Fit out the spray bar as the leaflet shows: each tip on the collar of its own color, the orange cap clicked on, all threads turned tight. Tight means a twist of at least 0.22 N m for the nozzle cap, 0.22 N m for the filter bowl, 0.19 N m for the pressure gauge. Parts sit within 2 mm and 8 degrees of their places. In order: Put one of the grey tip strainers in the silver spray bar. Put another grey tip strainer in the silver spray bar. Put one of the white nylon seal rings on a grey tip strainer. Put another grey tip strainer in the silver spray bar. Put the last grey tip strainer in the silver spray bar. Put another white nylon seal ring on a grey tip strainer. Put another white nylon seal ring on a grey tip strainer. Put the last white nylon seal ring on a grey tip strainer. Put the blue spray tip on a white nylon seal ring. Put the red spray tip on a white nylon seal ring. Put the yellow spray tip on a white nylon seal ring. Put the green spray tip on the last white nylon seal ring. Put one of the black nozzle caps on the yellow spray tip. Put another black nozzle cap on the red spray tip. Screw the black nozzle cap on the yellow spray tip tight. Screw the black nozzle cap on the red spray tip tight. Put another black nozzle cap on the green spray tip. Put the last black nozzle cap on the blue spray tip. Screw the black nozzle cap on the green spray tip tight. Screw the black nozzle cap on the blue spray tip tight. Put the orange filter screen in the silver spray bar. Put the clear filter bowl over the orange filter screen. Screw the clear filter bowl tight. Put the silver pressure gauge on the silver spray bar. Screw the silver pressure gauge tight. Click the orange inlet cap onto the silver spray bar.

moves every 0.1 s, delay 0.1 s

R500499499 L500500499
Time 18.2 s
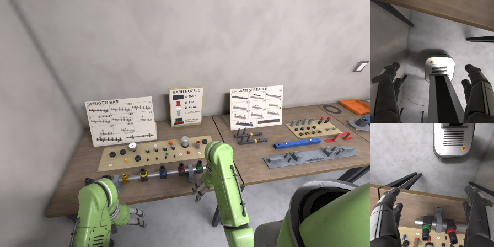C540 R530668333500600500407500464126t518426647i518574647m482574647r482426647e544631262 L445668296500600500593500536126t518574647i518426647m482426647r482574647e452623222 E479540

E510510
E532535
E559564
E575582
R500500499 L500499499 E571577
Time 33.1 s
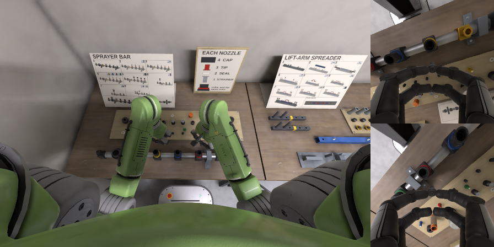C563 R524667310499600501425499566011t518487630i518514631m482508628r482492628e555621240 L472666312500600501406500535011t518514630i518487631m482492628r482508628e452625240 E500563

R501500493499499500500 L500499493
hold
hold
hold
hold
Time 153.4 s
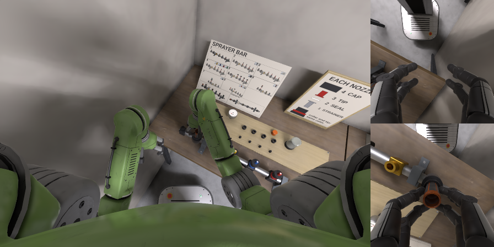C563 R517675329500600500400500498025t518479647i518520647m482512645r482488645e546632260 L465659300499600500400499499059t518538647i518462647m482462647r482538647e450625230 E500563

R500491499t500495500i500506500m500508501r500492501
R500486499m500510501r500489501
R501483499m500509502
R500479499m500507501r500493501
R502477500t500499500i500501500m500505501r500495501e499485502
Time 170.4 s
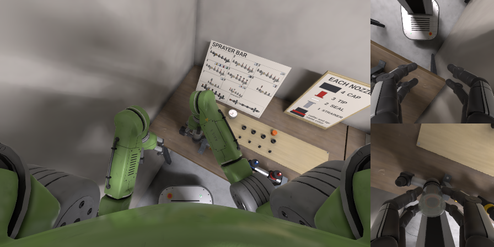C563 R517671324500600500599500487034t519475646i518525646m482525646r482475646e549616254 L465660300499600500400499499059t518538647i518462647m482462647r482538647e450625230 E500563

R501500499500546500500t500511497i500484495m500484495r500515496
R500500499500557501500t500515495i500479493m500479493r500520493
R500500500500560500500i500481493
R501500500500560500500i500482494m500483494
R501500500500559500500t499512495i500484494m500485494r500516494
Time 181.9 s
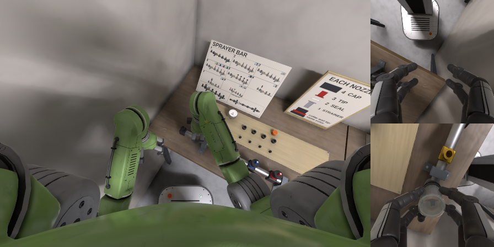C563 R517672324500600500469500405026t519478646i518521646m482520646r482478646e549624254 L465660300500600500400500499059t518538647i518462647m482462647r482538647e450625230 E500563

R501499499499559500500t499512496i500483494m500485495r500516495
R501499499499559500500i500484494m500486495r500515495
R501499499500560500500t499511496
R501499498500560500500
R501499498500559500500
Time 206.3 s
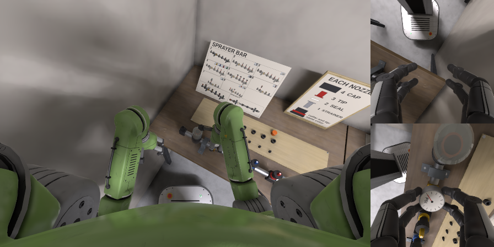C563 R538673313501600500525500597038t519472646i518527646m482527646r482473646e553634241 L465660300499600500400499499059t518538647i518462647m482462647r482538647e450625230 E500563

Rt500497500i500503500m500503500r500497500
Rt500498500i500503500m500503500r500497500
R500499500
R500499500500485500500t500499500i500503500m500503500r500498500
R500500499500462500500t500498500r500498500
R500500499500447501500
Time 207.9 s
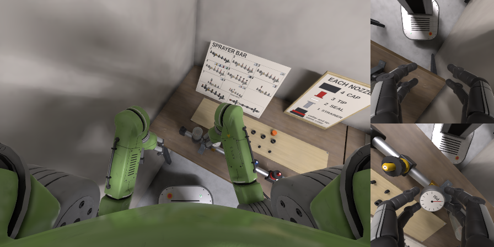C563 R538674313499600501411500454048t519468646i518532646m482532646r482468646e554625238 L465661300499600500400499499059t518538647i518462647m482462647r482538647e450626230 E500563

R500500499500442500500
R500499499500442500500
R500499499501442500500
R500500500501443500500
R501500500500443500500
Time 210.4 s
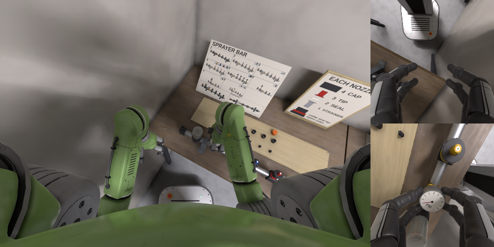C563 R538672313499600500469500405035t519474646i518525646m482526646r482475646e554629239 L465659300499600500400499499059t518538647i518462647m482462647r482538647e450624230 E500563

R500500500499558500500i500493498
R500500500499558500500
R500500500500558500500
R500500500500558500500t500505499i500491498m500490497r500508498
R500500500500558500500r500509498e500503502
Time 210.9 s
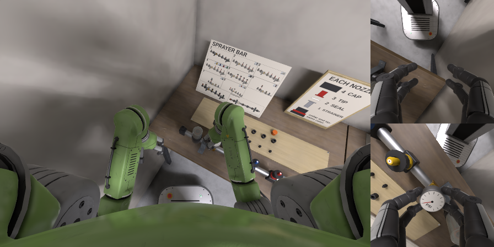C563 R538672313500600501402500482035t518474646i518525646m482526646r482475646e553633241 L465659300499600500400499499059t518538647i518462647m482462647r482538647e450624230 E500563

R500500500500558500500m500489497
R500500500500558500500e500500501
R500500500500558501500m500491497e500499500
R500500500500557501500e500498500
R501500499500558500500i500494499m500492498r500508498e500499500
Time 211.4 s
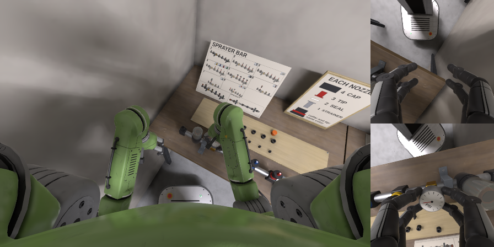C563 R538673313500600501438500578035t519474646i518525646m482525646r482474646e553634241 L465660300499600500400499499059t518538647i518462647m482462647r482538647e450625230 E500563

R500500499500558500500t500502499i500497499m500496499r500504499e500500500
R500500500500558500500t500499500i500499500m500499500r500499500e500501500
R500500500500543500500i500501500m500501500
R500500499500520500500t500498500i500502500m500502500r500498500
Rt500498500i500503500m500502500r500498500
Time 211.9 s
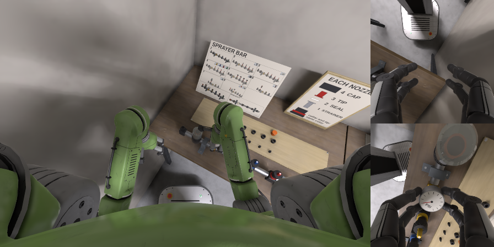C563 R538673313501600500524500597037t519472646i518526646m482527646r482473646e553634242 L465660300499600500400499499059t518538647i518462647m482462647r482538647e450625230 E500563

Rt500497500i500504500m500503500r500497500
Rt500497500i500504500m500503500r500496500
Rm500503500r500497500
R500499499500485500500i500502500m500503500
R500499499500462500500t500499500
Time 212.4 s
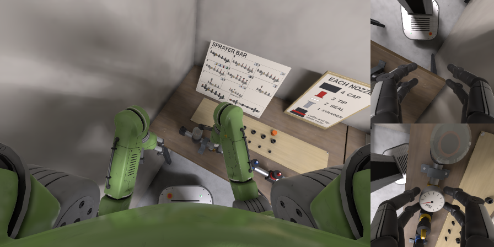C563 R538673313501600500523500597046t519469646i518531646m482530646r482469646e553634241 L465660300499600500400499499059t518538647i518462647m482462647r482538647e450625230 E500563

R500500500501447500500i500501500
R500500500501442501500
R500500499500442500500
R501499499500442500500
R500499500500442500500r500499500
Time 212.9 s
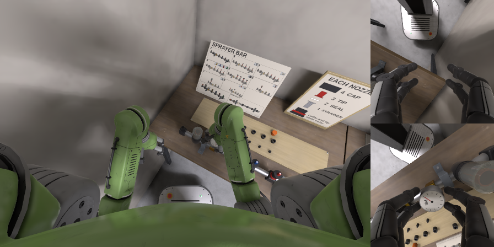C563 R538674313500600500431500573047t519468646i518532646m482532646r482468646e554630240 L465660300499600500400499499059t518538647i518462647m482462647r482538647e450625230 E500563

R500500500500443500500
R500500499500443500500
R500500499501442500500
R500499500501442500500
R500499499500442500500
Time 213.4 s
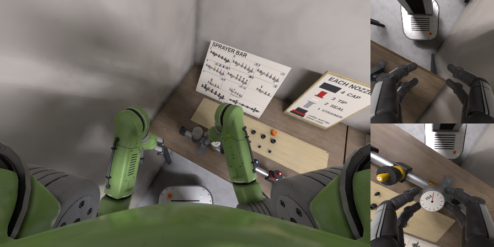C563 R538674313499600501403500475048t519468646i518532646m482532646r482468646e554626239 L465660300499600500400499499059t518538647i518462647m482462647r482538647e450625230 E500563

R500500499500442500500
R501500500501442500500
R500500500501443500500
R500500499500443500500
R500499499500442500500
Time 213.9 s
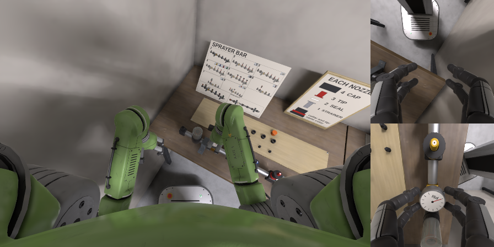C563 R538674313499600500476500403048t519468646i518532646m482532646r482468646e554622238 L465660300499600500400499499059t518538647i518462647m482462647r482538647e450625230 E500563

R500499499501442500500
R500500500501442500500e500499499
R500500500501442500500
R500499500500442500500e500500501
R500499499500442500500
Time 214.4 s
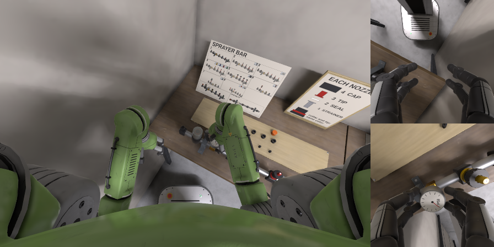C563 R538673313499600500574500433048t519468646i518532646m482532646r482468646e554619238 L465660300499600500400499499059t518538647i518462647m482462647r482538647e450625230 E500563

R500500499500443500500t500504500i500496500m500496500r500504500e500500500
R500500499501443500500
R500500500501457500500t500504500i500496500m500496500r500504500
R500499500500480500500t500504500i500496500m500496500r500504500
R500500500500510500500t500504500i500496500m500496500r500504500
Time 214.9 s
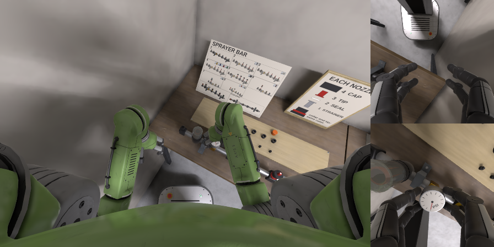C563 R538672313500600500599500515040t519472646i518528646m482529646r482471646e554617238 L465659300499600500400499499059t518538647i518462647m482462647r482538647e450624230 E500563

R500500500500538500500t500504500i500496500m500496500r500504500
R500500499500554500500t500505499i500493498m500492498r500508498
R500500499500558500500t500516495i500477492m500476492r500523492
R500500499500558500500t500525490i500464484m500463483r500536484
R500500499500558500500t499525489i500464484m500463483r500536484
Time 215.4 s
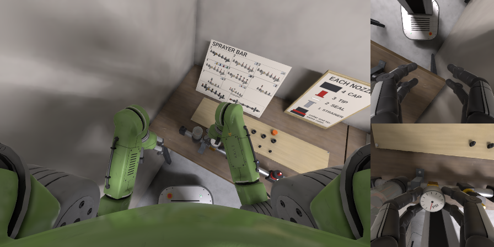C563 R538673313500600500583500444033t519476646i518525646m482526646r482475646e554622238 L465659300499600500400499499059t518538647i518462647m482462647r482538647e450624230 E500563

R500499499500558500500t499523491i500467486m500466485r500533486
R500499500500558500500t499520492i500471488m500469487r500530487
R500499500500558500500t499518493i500473489m500471489r500528489
R500499500500558500500i500474490m500473490r500527490
R500499500500558501500t499517494i500475491m500474490r500526491
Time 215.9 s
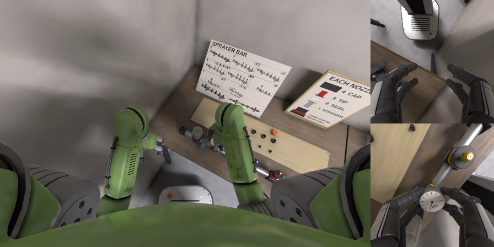C563 R538673313500600500490500401031t519477646i518524646m482525646r482475646e554627239 L465659300499600500400499499059t518538647i518462647m482462647r482538647e450624230 E500563

R500499500500558501500t499516494i500476491r500525491
R500499500499558500500m500475491
R500499500499558500500r500524491
R500500500500558500500i500477491
R500500500500558500500e500504502
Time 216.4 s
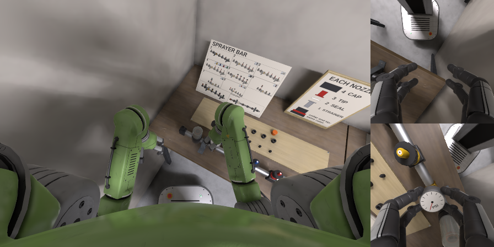C563 R538673313500600501408500462031t519476646i518524646m482525646r482475646e553633240 L465659300499600500400499499059t518538647i518462647m482462647r482538647e450624230 E500563

R500499500500558500500
R500499500500558500500e500502502
R500499500500558500500e500500501
R500500500500558500500
R500500500500558500500e500500501
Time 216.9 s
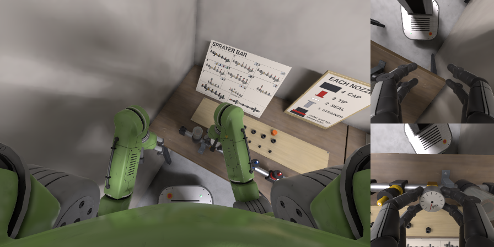C563 R538673313501600500422500563031t519476646i518524646m482525646r482475646e553634241 L465660300499600500400499499059t518538647i518462647m482462647r482538647e450625230 E500563

R500499500500558501500e500498500
R501499500500551501500
R501499500500540500500i501476491m501474490r501525491
R500499500500532500500
R501499500500530500500
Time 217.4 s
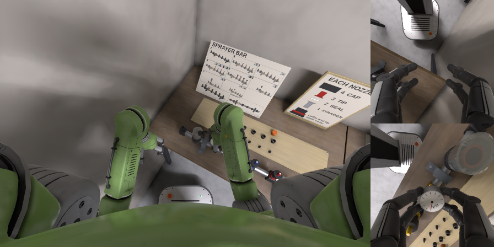C563 R537674313500600500499500600029t519477645i518522645m482526646r482475646e553636242 L465660300499600500400499499059t518538647i518462647m482462647r482538647e450625230 E500563

R503499499500524500500t499514495i501481492m501474490r501526490
Rt499510497i501484494m501474491r501526491
Rt499506498i501488495m501476492r501524492
Rt500505498i501491496m501477493r501522492
Rt500504499i501493497m501480494r501520494
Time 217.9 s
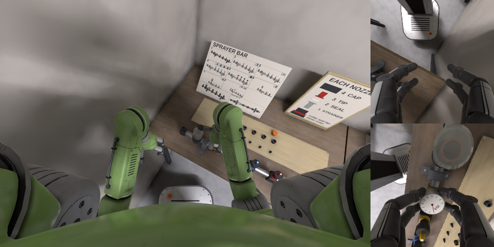C563 R537674313500600499522501598021t518481645i518518645m482528646r482472647e554637242 L466660300500600500400500499059t518538647i518462647m482462647r482538647e451625229 E500563

Rt500502500i500496499m500490498r500510498
R505500498501503500500t500501500i500499500m500500501r500501500
Rt499500500i500499500m500501500r500499500
Rt499499500i500500499m500502500r500499500
Rt499498499i500500499m500502499r500498499e500495499
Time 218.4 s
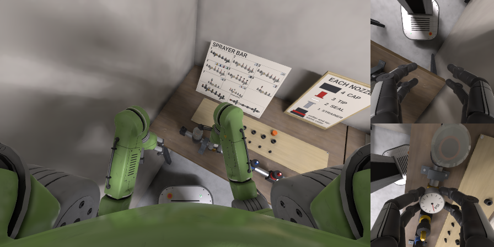C563 R537674313500600500525500597026t519479645i518521646m482529647r482471647e554637242 L465660300500600500400500499059t518538647i518462647m482462647r482538647e451625230 E500563

Rt500497500i500502500m500503500r500497500
R504498499t500489500i500512500m500508500r500492500
R503495499t500487501i500515500m500506500r500494500
R502490498t500487501i500515500m500503500r500497500
R500487499t500497501i500502501m500499500r500501500
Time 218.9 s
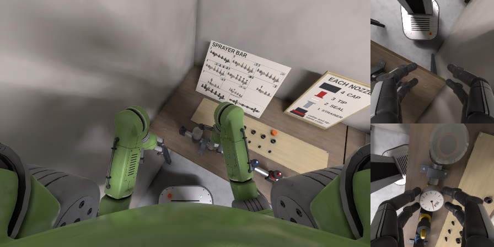C563 R538672313500600500525500597051t519466646i518533646m482536647r482464647e553635242 L465660300499600500400499499059t518538647i518462647m482462647r482538647e450625230 E500563

R499484506500498499500t500504501i500496501m500495500r500505500
R499480518500495499500t500510500i500491500r500505500
R500479531499492500500t500505500i500495500m500495500r500505500
R502480542500489500500t500505500i500495500m500495500r500505500
R510491543500486500500t500501500i500499500m500498500r500502500
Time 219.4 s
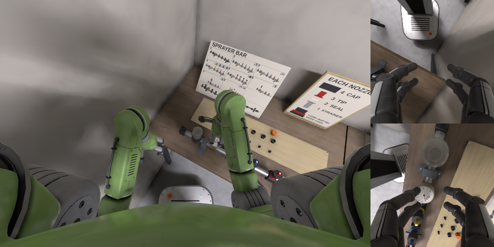C563 R538664320501600500519500598044t519470647i518530646m482532647r482468647e551629250 L465660300499600500400499499059t518538647i518462647m482462647r482538647e450625230 E500563

R520506538501484500500t500509498i500488497m500489497r500512497
R532518528501483501500t500501500i500498500m500498500r500502500
R541524518501481500500t500506499i500491498m500491498r500509498
R547526510501480500500t500497501i500504501m500503501r500497501
R549525504501479500500r500497501
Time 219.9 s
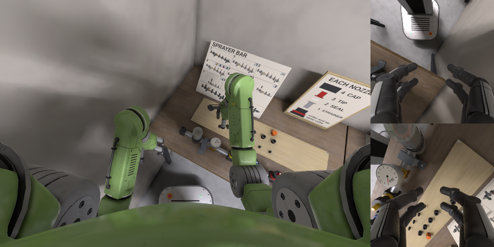C563 R552669338500600499485501599030t519476646i518522645m482523645r482477646e553630265 L465660300499600500400499499059t518538647i518462647m482462647r482538647e450625229 E500563

R551523502501478500500
R552521501502477499500m500502501
R552518500501478499500i500501501
R552516499501478499500
R553514498501478500500
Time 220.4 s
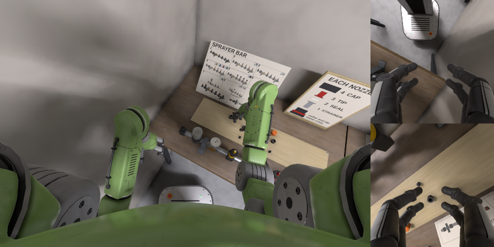C563 R580680340499600499448500585037t519473647i518527646m482527647r482473647e559631268 L465660300500600500400499499059t518538647i518462647m482462647r482538647e450625230 E500563

R554513497501479499500
R555511497501481499500
R554510497500482499500
R552508497500484499500
R549506498501487499500
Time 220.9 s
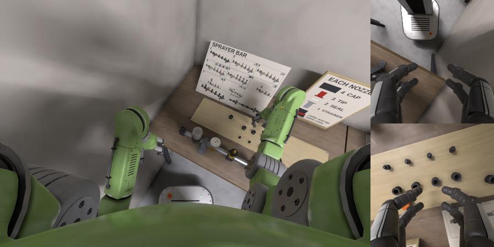C563 R608687340499600499421499561037t519473647i518527647m482527647r482473647e570629275 L465660300499600500400499499059t518538647i518462647m482462647r482538647e450625230 E500563

R543504498501490499500
R535503498500492499500
R522502498500495499500
R509500498
hold
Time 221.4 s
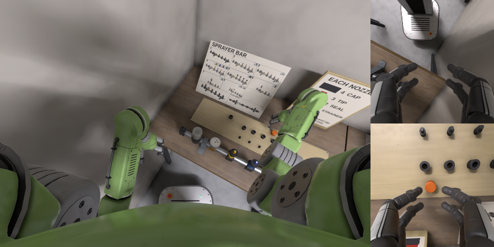C563 R626689339499600499413499549037t519473647i518527647m482527647r482473647e578625279 L465660300499600500400499499059t518538647i518462647m482462647r482538647e449625229 E500563

hold
hold
hold
hold
R500499499
hold
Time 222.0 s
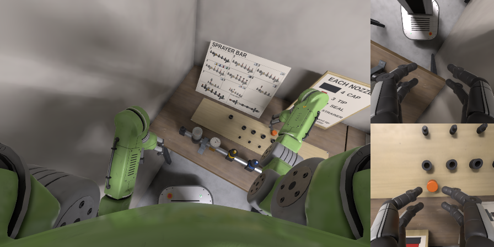C563 R626689339499600500413500549037t519473647i518527647m482527647r482473647e578625279 L465660300499600500400499499059t518538647i518462647m482462647r482538647e449625229 E500563

hold
hold
R498505500
R498511500
R498514499
R499512499
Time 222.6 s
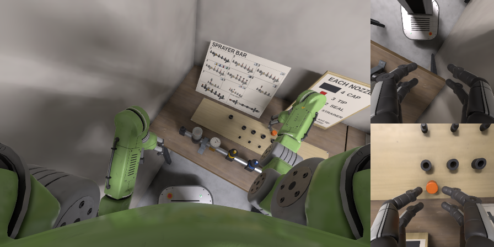C563 R626693340499600500413500549037t519473647i518527647m482527647r482473647e579626279 L465660300499600500400499499059t518538647i518462647m482462647r482538647e450625230 E500563

R499508499
R499503499t500503500i500497500m500497500r500503500
R499501499t500508500i500491500m500491500r500509500
Rt500512500i500487500m500488500r500512500
Rt500512500i500487500m500488500r500513500
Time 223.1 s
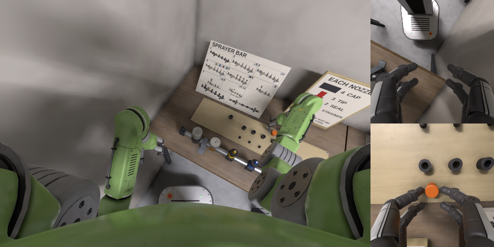C563 R626696339499600500413500549024t519480647i518521647m482520647r482480647e579627279 L465660300499600500400499499059t518538647i518462647m482462647r482538647e450625229 E500563

Rt500505498i500491497m500492497r500508497
Rt500515492i500476488m500481490r500519490
R499499499t500524487i500463478m500471482r500529482
R499495499t500527486i500462478m500473483r500527483
R498490499t500529486i500462478m500476486r500524486
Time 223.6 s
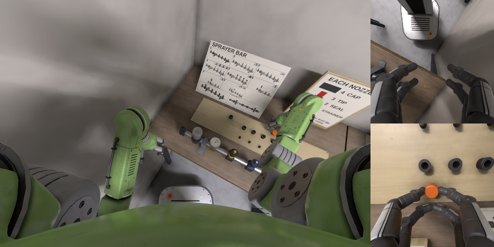C563 R626695339499600500413500549020t519482646i518518646m482505641r482495641e578627279 L465660300499600500400499499059t518538647i518462647m482462647r482538647e449625229 E500563

R488486500500498500500
R476484502500496500500
R462483503500494499500
R453484504500492500500
R447485504500490500500
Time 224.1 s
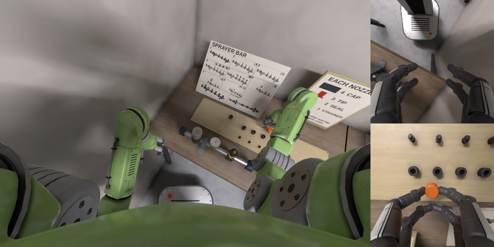C563 R614688341500600500410500543020t519482646i518518646m482505641r482495642e573628277 L465660300499600500400499499059t518538647i518462647m482462647r482538647e449625229 E500563

R447486504500489501500
R447487504500488501500
R447488504500487501500
R446489504499486501500
R446489504499486501500
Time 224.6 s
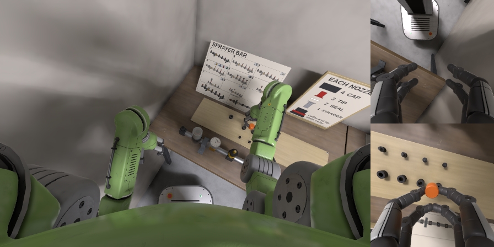C563 R584680343501600500402501519019t519482646i518518646m482505641r482495642e560629271 L465660300499600500400499499059t518538647i518462647m482462647r482538647e450625230 E500563

R446489503500486501500
R447489503500486501500
R447490503500485500500
R446491502500485501500
R446491502500485501500
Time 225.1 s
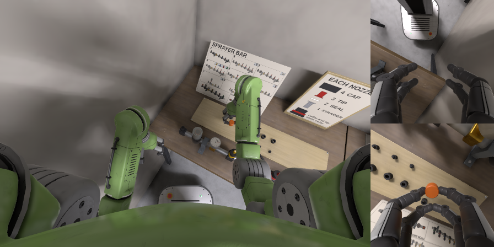C563 R555675345501600500400501493019t519482646i518518646m482505641r482495642e553628270 L465660300499600500400499499059t518538647i518462647m482462647r482538647e450625230 E500563

R447491502500485501500
R447492501500486501500
R446492501500486501500
R446492501500487501500
R446493499500488501500
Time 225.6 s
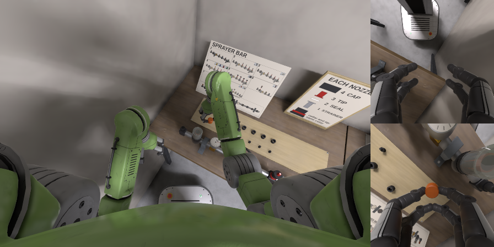C563 R526671346501600500406501467019t519482646i518518646m482505641r482495642e545626274 L465660300499600500400499499059t518538647i518462647m482462647r482538647e450625230 E500563

R447494498500489501500
R447495497500489501500
R452497495500491501500
R458499493500493501500e484495504
R469502491500495501500e489497500
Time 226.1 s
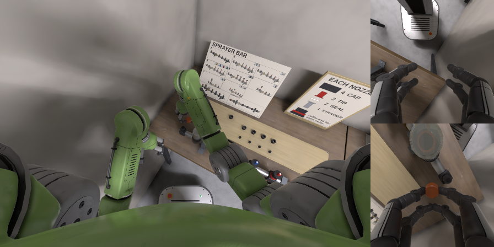C563 R500670344501600500413501451019t519482646i518518646m482505641r482495642e535623278 L465661300499600500400499499059t518538647i518462647m482462647r482538647e450625229 E500563

R480503490501497501500
R491503493
hold
hold
hold
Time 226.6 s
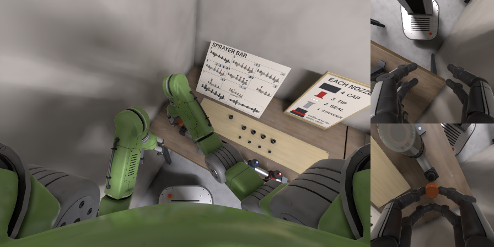C563 R494671342500600500414500448019t519482646i518518646m482505641r482495642e533624277 L465661300499600500400499499059t518538647i518462647m482462647r482538647e450626230 E500563

hold
hold
R504500492
R508501487
R508502487
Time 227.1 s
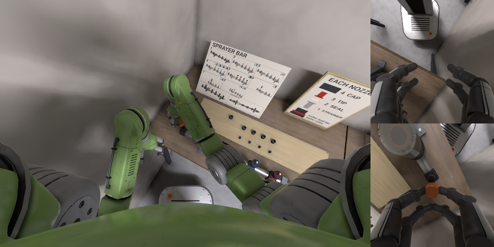C563 R496671339500600500414500448019t519482646i518518646m482505641r482495642e535625274 L465661300500600500400500499059t518538647i518462647m482462647r482538647e450626229 E500563

R506503491
R503505495
R501507498499500500500
R500508500
R500509500
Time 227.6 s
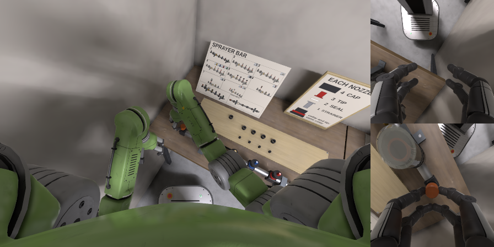C563 R497674337500600500414500448019t519482646i518518646m482505641r482495642e536626273 L465661300499600500400499499059t518538647i518462647m482462647r482538647e450626230 E500563

R501509498
R501508498
R501507498
R500506499
R500508499
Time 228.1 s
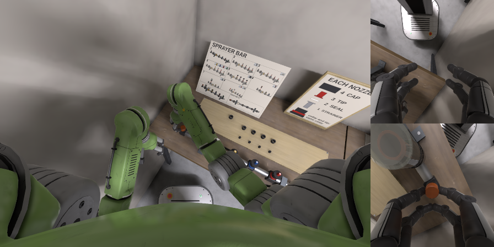C563 R497678338500600500414500448019t519482646i518518646m482505641r482495642e536628273 L465661300499600500400499499059t518538647i518462647m482462647r482538647e450626230 E500563

R500510499
hold
R501508498t500527487i500463480m500478487r500522487
R501505498t500525489i500466483m500480489r500519489
R501502498t500524489i500468484m500482490r500518490
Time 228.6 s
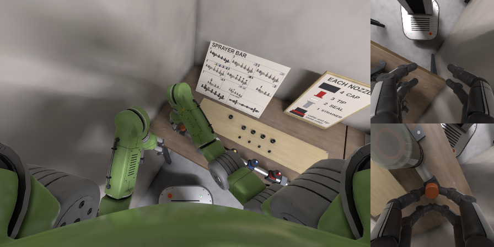C563 R497678338500600500414500448019t519482646i518517646m482505641r482495642e536628274 L465661300499600500400499499059t518538647i518462647m482462647r482538647e450626230 E500563

R501500498t500523490i500469485m500484491r500516491
R501498498t500522491i500471486m500485492r500515492
R500496498t500521491r500514492
R500496499t500520491i500472487m500486493r500513493
R500496499t500520492i500473488m500487494
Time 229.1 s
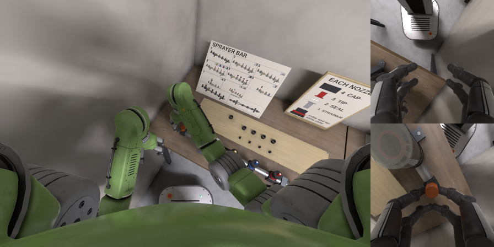C563 R497677337500600500414500448020t519481647i518518646m482506642r482495642e536628272 L465661300499600500400499499059t518538647i518462647m482462647r482538647e450625229 E500563

Rt500519492i500474488m500488494r500512494
Ri500475488m500489494r500511494
Rt500518493i500475489m500489495r500510495
Rt500514495i500481493m500492497r500508497
Rt500505499i500493498m500497499r500503499
Rt500499500i500501500m500501500r500500499
Rr500499500
R501498499t500499499i500502499m500502499r500499499
